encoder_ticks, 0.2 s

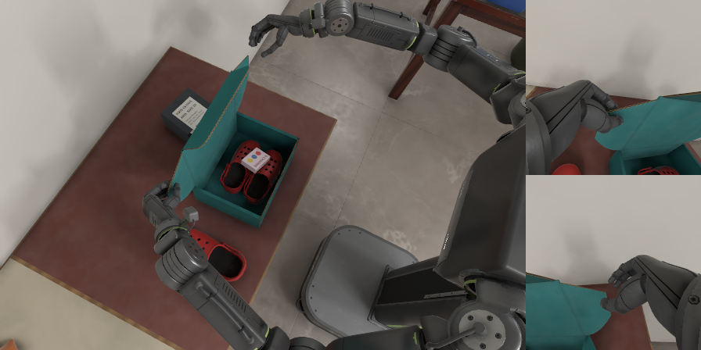R joints 45 49 -38 90 68 -35 51, 661 -226 274, 31 74 -60, 95 -26 17, 28, tips 13 19 105, 17 60 105, 3 59 105, -11 60 102, -23 62 92. L joints 40 34 -25 82 70 -48 42, 663 177 242, 16 -83 -54, -98 -19 0, 0, tips 13 -31 104, 18 -42 104, 3 -43 105, -10 -43 102, -23 -44 92. Torso joints 760. Base. Camera 405 340 966, 12 -36 -93, -89 -45 6
2562,2610,1611,3066,2818,1653,2628,28,13,19,105,17,60,105,3,59,105,-11,60,102,-23,62,92,2505,2439,1760,2985,2840,1504,2531,0,13,-31,104,18,-42,104,3,-43,105,-10,-43,102,-23,-44,92,760,0,0,2048

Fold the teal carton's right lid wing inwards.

2600,2562,1607,2927,3024,1596,2470,27,13,19,105,17,59,105,3,59,105,-11,60,102,-23,63,91,2505,2440,1759,2986,2838,1503,2534,0,16,-45,99,17,-38,102,3,-39,103,-10,-40,100,-23,-43,91,760,0,0,2048
